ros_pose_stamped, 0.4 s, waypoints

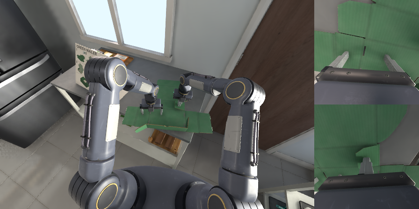R 595 -63 28, 0 7 -100, 2 -100 -7, 0. L 508 111 15, 1 0 -100, 14 -99 0, 110. Base. Head 8 52. Camera 47 11 705, 61 9 -79, 14 -99 0
right_pose: {position: {x: 0.5949, y: -0.0630, z: 0.0278}, orientation: {x: -0.999, y: -0.009, z: 0.001, w: 0.036}}
right_gripper: {position: 0.0000}
left_pose: {position: {x: 0.5076, y: 0.1114, z: 0.0148}, orientation: {x: 0.998, y: 0.070, z: 0.003, w: 0.000}}
left_gripper: {position: 0.1098}
base: {forward: 0.0000, left: 0.0000, turn_left: 0.000}
head: {pan: 0.141, tilt: 0.906}

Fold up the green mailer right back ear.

right_pose: {position: {x: 0.5956, y: -0.0611, z: 0.0233}, orientation: {x: -0.999, y: -0.009, z: 0.001, w: 0.031}}
left_pose: {position: {x: 0.5042, y: 0.1102, z: 0.0064}, orientation: {x: 0.998, y: 0.062, z: 0.002, w: 0.001}}
left_gripper: {position: 0.1100}
base: {forward: -0.0001, left: -0.0004, turn_left: 0.000}
head: {pan: 0.140, tilt: 0.905}
